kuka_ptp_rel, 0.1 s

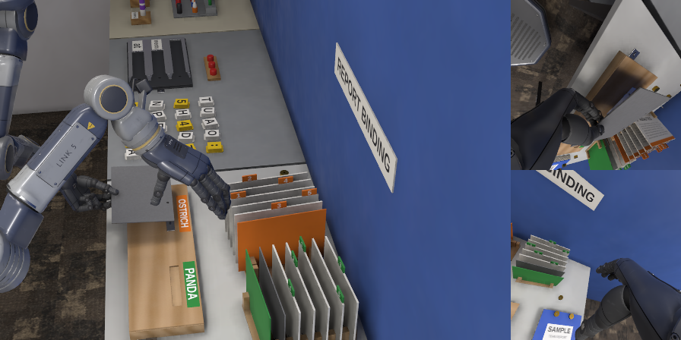R joints 43 72 -57 101 49 -97 39, 539 -204 1318, 0 0 -100, 100 0 0, 96, tips 15 -12 123, 21 106 124, 4 106 125, -13 107 122, -28 104 102. L joints 88 -40 10 92 61 -80 50, 246 247 967, 100 -9 3, -3 -2 100, 0, tips 15 -40 124, 24 -53 126, 7 -54 125, -10 -42 56, -22 -41 51. Torso joints 834. Base. Camera 779 -1235 2135, -10 81 -58, 99 12 0

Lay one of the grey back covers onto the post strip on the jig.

L: PTP_REL {A1 0.09, A2 0.16, A3 -0.30, A4 -0.25, A5 -0.78, A6 0.23, A7 1.60}
